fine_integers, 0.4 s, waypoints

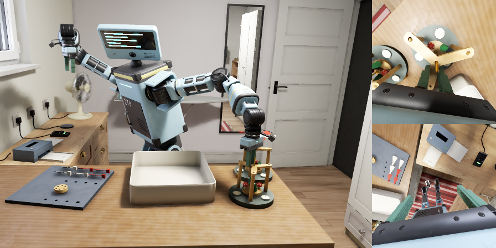R 412 -133 490, 0 0 -100, 0 -100 0, 110. L -82 799 159, -1 1 -100, 99 17 0, 21. Base. Camera 871 1632 666, -56 -78 -27, -82 58 3
41193,-13269,48978,-31401,-36,19,11000,-8248,79910,15913,-20150,-23922,-110,2063,0,0,0

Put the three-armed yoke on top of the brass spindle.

41180,-13183,49007,-31409,-33,15,11000,-8134,79815,14716,-20182,-23972,-129,18,18,-8,1
